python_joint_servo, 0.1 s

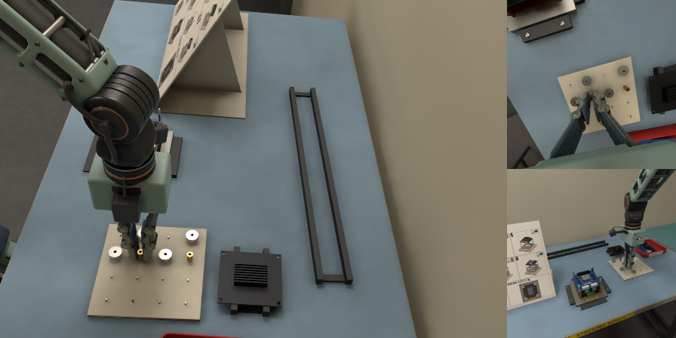R joints 1 20 -10 109 4 51 -104, 468 -79 33, -1 0 -100, 100 0 -1, 8. Torso joints 225. Base. Camera 585 -499 675, 6 68 -73, 100 1 9
arm.servo_j([0.025, 0.348, -0.181, 1.911, 0.075, 0.895, -1.809])
arm.gripper.move(0.008)
torso.move(0.225)
base.move(0.000, 0.000, 0.000)

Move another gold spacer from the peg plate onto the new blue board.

arm.servo_j([0.024, 0.342, -0.182, 1.908, 0.073, 0.903, -1.808])
arm.gripper.move(0.000)
